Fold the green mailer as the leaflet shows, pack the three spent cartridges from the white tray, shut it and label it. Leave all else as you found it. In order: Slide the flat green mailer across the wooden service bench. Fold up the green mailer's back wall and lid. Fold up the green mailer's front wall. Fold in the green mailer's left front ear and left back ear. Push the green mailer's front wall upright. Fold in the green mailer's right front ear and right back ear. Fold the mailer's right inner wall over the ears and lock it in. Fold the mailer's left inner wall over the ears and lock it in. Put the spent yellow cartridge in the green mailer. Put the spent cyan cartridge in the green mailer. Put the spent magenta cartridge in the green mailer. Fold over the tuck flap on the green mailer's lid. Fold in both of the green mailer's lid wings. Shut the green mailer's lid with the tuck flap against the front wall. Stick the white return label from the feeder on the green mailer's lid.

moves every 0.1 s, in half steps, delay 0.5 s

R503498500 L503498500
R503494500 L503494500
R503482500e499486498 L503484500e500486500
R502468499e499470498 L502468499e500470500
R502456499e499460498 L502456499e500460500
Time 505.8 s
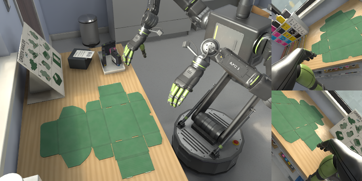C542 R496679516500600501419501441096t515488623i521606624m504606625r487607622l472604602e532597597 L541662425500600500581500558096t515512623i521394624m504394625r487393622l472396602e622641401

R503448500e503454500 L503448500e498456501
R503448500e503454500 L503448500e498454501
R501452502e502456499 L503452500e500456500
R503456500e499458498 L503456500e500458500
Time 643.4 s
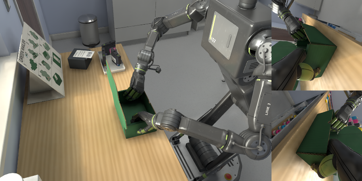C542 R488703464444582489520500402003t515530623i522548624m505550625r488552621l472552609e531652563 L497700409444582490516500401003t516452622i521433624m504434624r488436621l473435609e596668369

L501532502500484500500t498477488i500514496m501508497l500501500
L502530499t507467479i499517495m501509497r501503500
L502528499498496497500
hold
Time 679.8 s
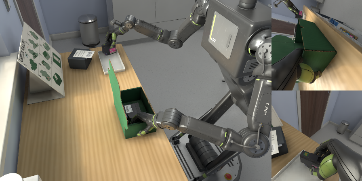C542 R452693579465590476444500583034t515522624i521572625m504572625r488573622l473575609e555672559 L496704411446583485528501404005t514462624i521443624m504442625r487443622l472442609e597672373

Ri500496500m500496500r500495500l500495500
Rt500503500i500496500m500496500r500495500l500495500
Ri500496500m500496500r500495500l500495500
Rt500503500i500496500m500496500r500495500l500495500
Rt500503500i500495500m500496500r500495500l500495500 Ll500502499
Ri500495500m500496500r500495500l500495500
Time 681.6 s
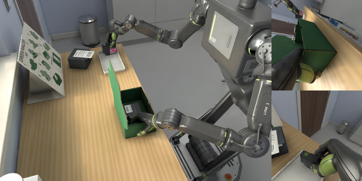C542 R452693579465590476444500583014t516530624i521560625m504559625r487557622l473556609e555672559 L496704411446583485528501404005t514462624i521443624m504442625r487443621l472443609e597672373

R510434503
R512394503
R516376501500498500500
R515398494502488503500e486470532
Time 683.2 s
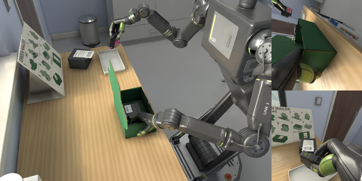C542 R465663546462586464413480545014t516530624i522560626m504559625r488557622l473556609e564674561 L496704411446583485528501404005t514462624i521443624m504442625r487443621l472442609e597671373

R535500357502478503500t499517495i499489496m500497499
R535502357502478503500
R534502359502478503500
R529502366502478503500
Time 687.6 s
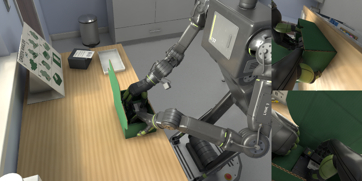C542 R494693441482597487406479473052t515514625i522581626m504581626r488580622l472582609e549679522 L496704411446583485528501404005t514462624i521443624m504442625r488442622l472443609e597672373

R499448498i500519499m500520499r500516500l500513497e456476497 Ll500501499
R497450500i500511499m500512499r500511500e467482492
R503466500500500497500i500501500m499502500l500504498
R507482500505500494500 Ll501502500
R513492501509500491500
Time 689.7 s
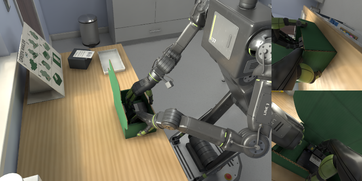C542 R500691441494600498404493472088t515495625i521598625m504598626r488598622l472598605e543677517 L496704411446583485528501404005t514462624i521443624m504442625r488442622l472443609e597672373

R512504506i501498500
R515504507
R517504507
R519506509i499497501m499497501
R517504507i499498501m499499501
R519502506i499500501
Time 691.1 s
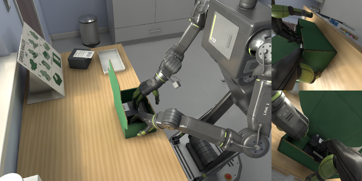C542 R508693444493600498404493472088t515495625i521598626m504601625r488598622l472598605e548679520 L496704411446583485528501404005t514462624i521443624m504442625r488442622l472443609e597672373

R507504503m500494501 Ll501502499
Rm500493501
hold
R501504502t500505500i500495500m500498501r500496499l500498501
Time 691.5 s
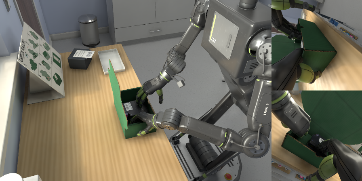C542 R513693445493600498404492472089t515495625i521598626m504601625r488598622l472598605e551680521 L496704411446583485528501404005t514462624i521443624m504442625r488442622l472443609e597672373

R501496502t500511500i500489500m500500501r500490499l500493503
R501488502t500510500i500490500m500501500r500489500l500492503
R500486500t500501500i500501500m500497500r500496500l500496502
R502490499500500500500t500506500i500499500m500492499r500498500l500497501 Ll501501500
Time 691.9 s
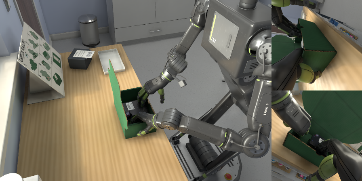C542 R514693445492600497404492472087t515495625i521598626m504598625r488598622l472598605e551681522 L496704411446583485528501404005t514462624i521443624m504442625r488442622l472443609e597672373

R503496500t500502500i500498500m500496500r500499500l500498501
R504498502500500503500i500497500m500495500 Lr500503499
R507500503i500498500m500495500
R508502501500500503500l500499500
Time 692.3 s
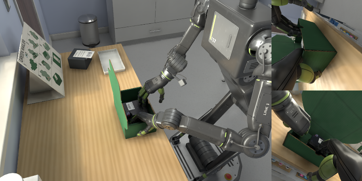C542 R514691446494600498404493472072t515505625i521587626m504598626r488588622l472591608e551680521 L496704411446583485528501404005t514462624i521443624m504442625r488442622l472443609e597672373

R506504501i500501500m500500499
R504506502t500508500i500497500m500499500
R502514503t500498500i500501500
R501522502t500504500i500497500m500497501
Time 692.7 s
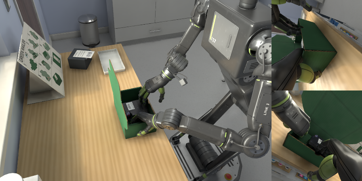C542 R515691446492600498404492472067t515507625i521587626m504591625r488587622l472590609e551680521 L496704411446583485528501404005t514462624i521443624m504442625r488442622l473442609e597672373

R501522502t500497499i500501499
R500518500m500499500
R500514500i500501500
R500510500
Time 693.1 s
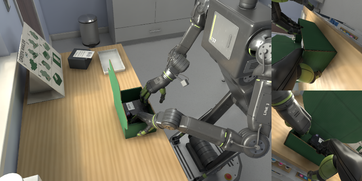C542 R516692446491600498404491472061t515511625i521585626m504588625r488587622l472589609e552681522 L496704411446583485528501404005t514462624i521442624m504442625r488442622l473442609e597672373

hold
hold
R501502502 Lt502483494i500504499l499502499
Rm500501500
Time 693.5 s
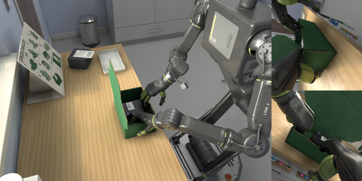C542 R516697446492600498404491472062t515508624i521586625m504586626r488587622l472589609e554682523 L496704411446583485528501404005t514462624i521443624m504442625r488442622l473442609e597672373

Rm500502501
R498504501500500500500
R493506500 Ll501502500
R490506500500500500500
R489502498
R485502496500500500500i500501500m500504501
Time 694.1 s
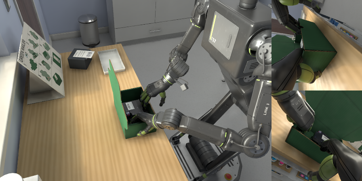C542 R516698446491600498404491472063t515508624i521586625m504585625r488587622l472589609e554682524 L496704411446583485528501404005t514462624i521442624m504442625r488442622l472442609e597672373

R481502494
R479504495
R478504496m500505501
R486504498
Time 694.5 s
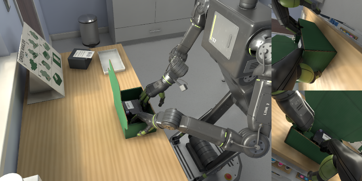C542 R515698445490599497405490472062t515508624i521585625m504584625r488587622l472589609e554682524 L496704411446583485528501404005t514462624i521442624m504442625r488442622l472442609e597672373

Rm500505501
hold
hold
R498492501t500507501i500494500m500496501r500494500l500493500
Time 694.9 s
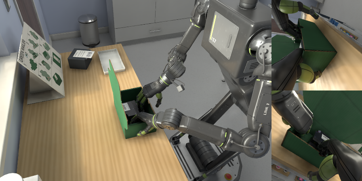C542 R511698444489599497405489472063t515508624i521586625m504585625r488587622l472589609e552681523 L496704411446583485528501404005t514462624i521442624m504442625r488442622l472442609e597672373

R498476501t500513500i500488500m500489500r500488500l500487500 Lt503483494
R497448500i500488500m500488499r500488500l500488500
R500422500t500510500i500489500m500487499r500488500l500490500
R500400500497500507500t500502500i500494500m500495500r500495500l500495500e463480465 Lt502483494
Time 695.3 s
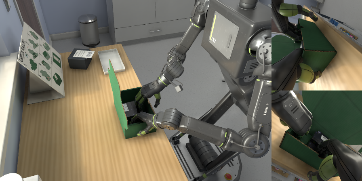C542 R509698444489599497405489472064t515508624i521586625m504588625r488587622l472589609e552681523 L496704411446583485528501404005t514462624i521442624m504442625r488442622l472443609e597672373

R497386500495498514500t500502500i500496500m500495500r500496500l500497500
R492376496494498522500t499500500i500499500m500499500
R484372494493500525500t500504499i500497499
R475372493493500525500t500503500i500499500m500498500
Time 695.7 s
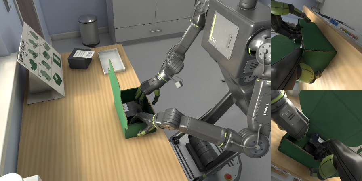C542 R509690444490599497405489472041t515519624i521574626m504577625r488575622l472576609e550680521 L496704411446583485528501404005t515462624i521442624m504442625r488442622l472443609e597672373

R463376492495500521500t500505500i500497500m500499500
R444378491496502515500t501510498i500495499m500497499
R429386490497502512500t500499500i500501500m500499500e437426464
R422420487497500510500e449440487
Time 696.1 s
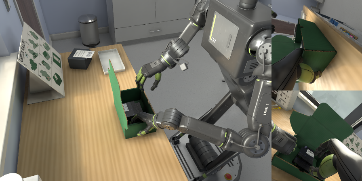C542 R507665443478597493407477472033t515522624i521569626m504571625r488570622l472572609e541675512 L496704411446583485528501404005t515462624i521442624m504442625r488442622l472443609e597672373

R419458484497500507500e468464501
R424486483e484480504
R432498485e489488505
R452512488
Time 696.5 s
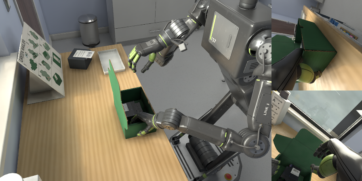C542 R496638441464593490411463474022t516530623i521565625m504569625r488570622l472572609e529663501 L496704411446583485528501404005t515462624i521442624m504442625r488442622l472443609e597672373

R471526494
R486542498
R493550500e510524527 Li500504498
R498534501498500501500e503514525
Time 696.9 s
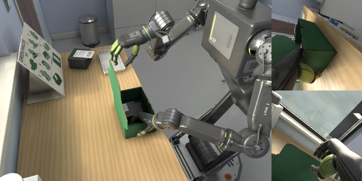C542 R479629437461591489412460474029t515524624i521569625m504569625r488570622l472572609e521653499 L496704411446583485528501404005t515462624i521442624m504442625r488442622l472443609e597672373

Re499504513
R501500502
hold
hold
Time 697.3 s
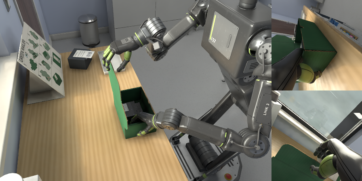C542 R473636435461591489412459474029t515524624i521569625m504569625r488570622l472572609e521654501 L496704411446583485528501404005t515462624i521442624m504442625r488442622l472443609e597672373

hold
hold
R501500504
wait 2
Ll501502499
hold
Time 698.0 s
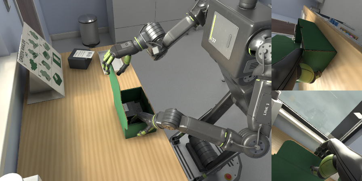C542 R473639435460591488413459475029t515524624i521569625m504569625r488570622l472572609e522656504 L496704411446583485528501404005t515462624i521442623m504442625r488442622l472443609e597672373

Rt500504500i500495500m500495500r500495500l500495500
hold
Ri500495500m500495500r500495500l500495500
Rt500503500i500495500m500495500r500495500l500495500 Ll501501500
Rt500503500i500495500m500495500r500495500l500495500
Rt500503500i500495500m500495500r500495500l500495500
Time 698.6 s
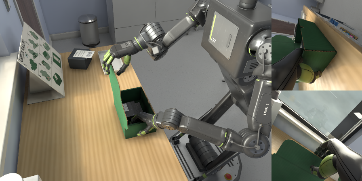C542 R473639436460591488412459475028t515525624i521568625m504568625r488568622l472571609e522656504 L496704411446583485528501404005t515462624i521442623m504442625r488442622l473443609e597672373

Rt500504500i500495500m500495500r500495500l500495500 Ll500502499
Rt500504500i500495500m500495500r500495500l500495500
Rt500504500i500494500m500495500r500495500l500494500
Rt500504500i500494500m500495500r500495500l500494500 Ll500501500
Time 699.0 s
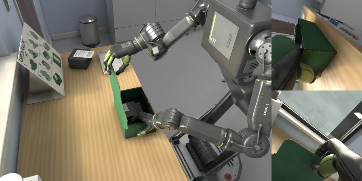C542 R473639436460591488412459475018t515529624i521562626m504562625r488562622l472564609e522656504 L496704411446583485528501404005t515462624i521442623m504442625r488442622l473442609e597672373

Rt499500500i500497500m500497500r500494500l500499500
Rt500507498i500497498m500500499l501498499
Rt501515495i499494496m500499498l501497499
Rt502520493i499492496m500497498r501496498l501498499 Ll501502499
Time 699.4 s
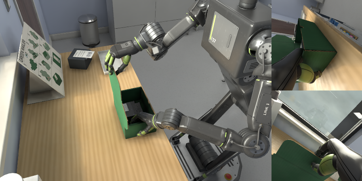C542 R473639436460591488413459475007t515533624i521556626m504556625r488556622l472558609e522656504 L496704411446583485528501404005t515462624i521442623m504442625r488442622l472443609e597672373

hold
Ri500492497m500497499r501495498l501497499
Rt502518493r500496498l501498499 Ll500501500
Lr501504499
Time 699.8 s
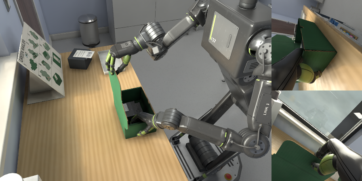C542 R473639436461591488413459474002t515534624i521550625m504553625r487551622l472556609e522656504 L496704411446583485528501404005t515462624i521442623m504442625r488442622l472442609e597672373

hold
R504500502495502511500
R512502503491504529500l500499500
R524506505489504543500 Lr500504498
R533508508487504547500
R543514511485502548500r501495498l501496499
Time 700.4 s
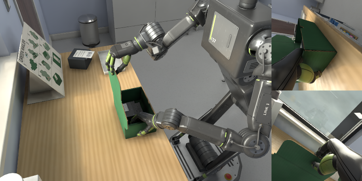C542 R473639436461591488413459474000t515536624i521550624m504551624r487551622l472556609e522656504 L496704411446583485528501404005t515462624i521442623m504442625r488442622l472442609e597672373

R555522515487502547500e544544562
R561538516488502545500e548542564 Lr500503499
R558554515488502545500e556540563
R539568509487502544500e548530557
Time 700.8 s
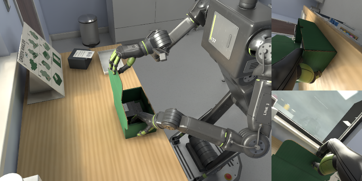C542 R476639436441579484424439479000t515536624i521550624m504551624r487551622l472558610e525661510 L496704411446583485528501404005t515462624i521442623m504442625r488443622l472442609e597672373

R506578501488500541500t502515495m500496498r502493497e531516539 Lm500505497r501504498
R471574491490500534500t502516495i498490496e509504516
R447562484494500519500e491496494
R434550481497500507500i499491496r500497498 Lm500505498r500503499
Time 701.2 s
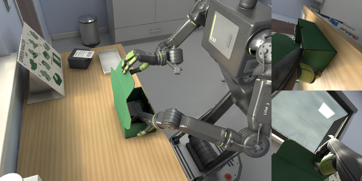C542 R487643440418552477449415487000t515537623i521550625m504552624r487552622l472557610e534671522 L496704411446583485528501404005t515462624i521442623m504442625r488442622l472442609e597671373

R432550480
R438548483i500488495m501492497r501494497 Ll501502499
R449544487501500494500
R483526497501500492500
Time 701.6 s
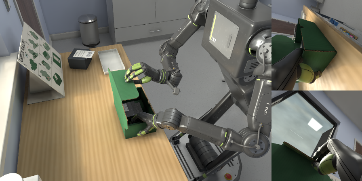C542 R486655439407525474476403494000t515536624i520551625m504552624r488550622l473554609e541674530 L496704411446583485528501404005t515462624i521442623m504442625r488442621l472442609e597671373

R527498510502500489500t501515494i499486494m501490495 Ll500501500
R563476519503498488500
R584468524503498488500e523514532
R591470523503500488500e527514527
